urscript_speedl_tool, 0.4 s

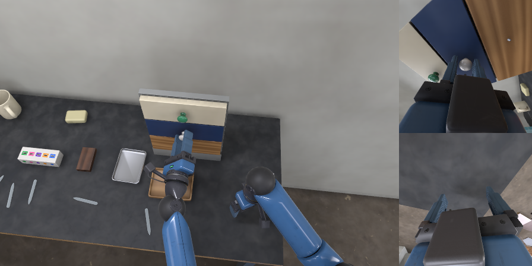R 159 967 278, 0 100 0, 92 0 40, 94. L -47 828 452, 12 0 99, -64 77 8, 37. Camera 1039, 0 87 49, 100 0 0

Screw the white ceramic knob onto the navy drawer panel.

speedl(in_tool([0.000, 0.000, 0.000, 0.00, 0.00, 0.00]), a=5) # right
rq_move(0) # right
speedl(in_tool([0.000, -0.001, -0.001, 0.01, -0.01, 1.15]), a=5) # left
rq_move(186) # left
